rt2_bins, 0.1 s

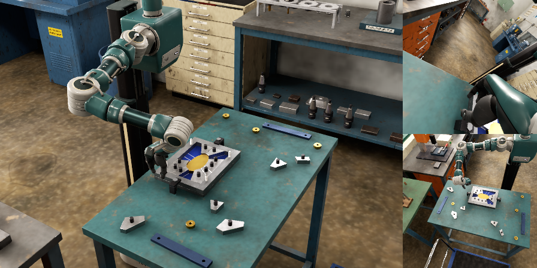R 330 -447 87, 1 3 -100, -96 27 0, 15, tips 15 26 125, 15 68 125, 6 44 71, -10 41 64, -22 40 57. Base. Camera 1051 -1426 993, -42 74 -53, 88 48 -3

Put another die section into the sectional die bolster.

0 129 109 128 127 128 150 217 128 128 128 128 128 128 128 128 128 128 128 128 128 128 129 128 128 128
